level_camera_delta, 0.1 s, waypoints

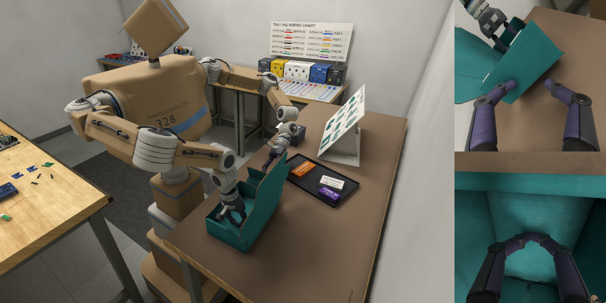R 10 702 579, 17 98 -1, -82 15 55, 0, tips 0 -5 145, 0 5 144. L 136 641 776, -48 52 -71, -37 61 70, 47, tips 0 32 146, 0 -32 147. Base. Camera 719, -2 55 83, 100 5 0

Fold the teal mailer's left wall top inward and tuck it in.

R497508502500500501500t500528482i500463473 L502494497482524467501t500500500i500499500 B501499500
